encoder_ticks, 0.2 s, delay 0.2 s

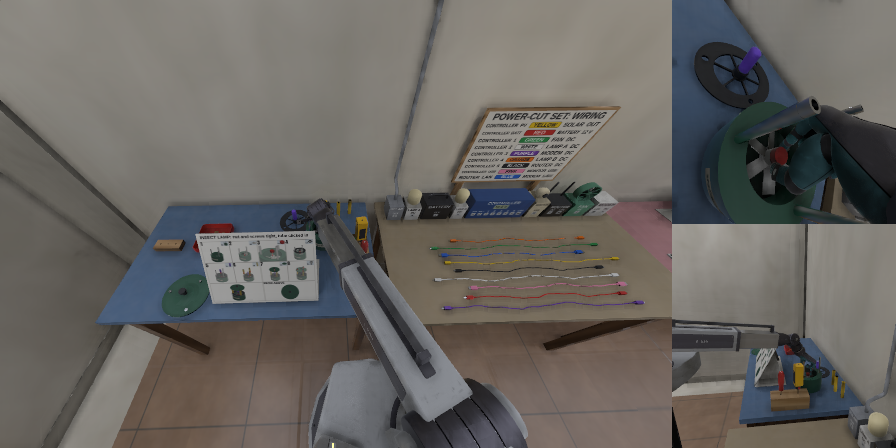R joints -39 79 182 -20 -52 20, 649 425 85, -2 -20 -98, 91 39 -10, 3, tips 14 30 122, 15 65 122, 7 33 70, -8 29 65, -17 31 57. Torso joints 717. Base. Camera 29 192 893, 62 17 -77, 27 -96 0
1607,2951,182,1817,1453,2280,3,14,30,122,15,65,122,7,33,70,-8,29,65,-17,31,57,717,0,0,2048

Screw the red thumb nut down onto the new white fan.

1607,2952,182,1816,1452,2280,7,14,27,122,15,69,123,7,32,71,-7,28,65,-16,31,57,717,0,0,2048
